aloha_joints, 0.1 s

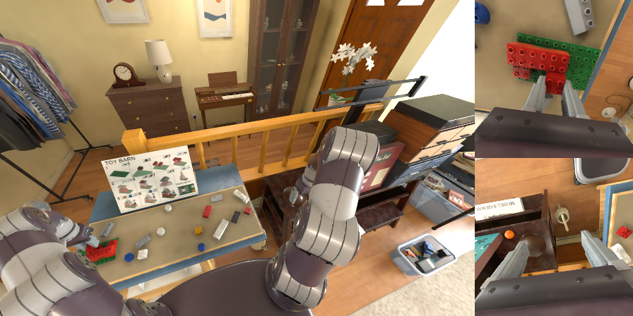R joints 43 15 29 102 0 35 -43, 323 -432 180, 0 0 -100, 0 100 0, 94. L joints 41 55 16 67 0 43 -39, 437 516 72, -1 -1 -100, -3 100 -1, 30. Torso joints 741. Base. Camera 21 -24 821, 69 -21 -69, -29 -96 0
[0.717, 0.963, 0.274, 1.166, 0.000, 0.747, -0.684, 0.32, 0.750, 0.257, 0.511, 1.772, 0.000, 0.603, -0.751, 1.00, 0.741, 0.000, 0.000, 0.000]

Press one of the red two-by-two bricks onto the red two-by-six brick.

[0.718, 0.975, 0.282, 1.164, -0.001, 0.727, -0.685, 0.00, 0.750, 0.257, 0.511, 1.772, 0.000, 0.602, -0.751, 1.00, 0.741, 0.000, 0.000, 0.000]
